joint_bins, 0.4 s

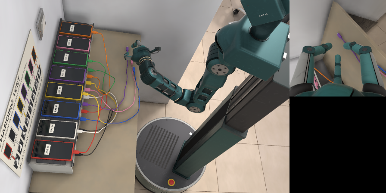R joints -8 -9 123 -74 -66 -102, 460 -126 76, 57 -48 -66, -24 68 -70, 36, tips 0 -26 152, 23 13 152, -23 13 152. Torso joints 663. Base. Camera 205 733 1228, 7 -49 -87, -89 -41 17

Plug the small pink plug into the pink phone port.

113 146 114 131 82 84 63 128 128 128 128 128 128 128 128 128 128 128 128 128
